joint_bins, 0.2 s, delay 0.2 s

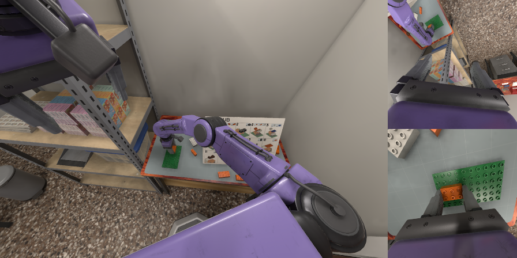R joints 88 -15 24 42 -18 -68 -7, 566 -41 31, -6 -13 -99, -90 44 0, 47. L joints 161 27 78 98 87 135 -135, 325 79 622, 26 14 -95, -45 89 1, 94. Torso joints 827. Base. Camera 118 -26 757, 59 -21 -78, -34 -94 0

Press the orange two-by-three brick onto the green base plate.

133 129 128 135 128 130 129 99 128 128 128 128 128 128 128 255 128 128 128 128
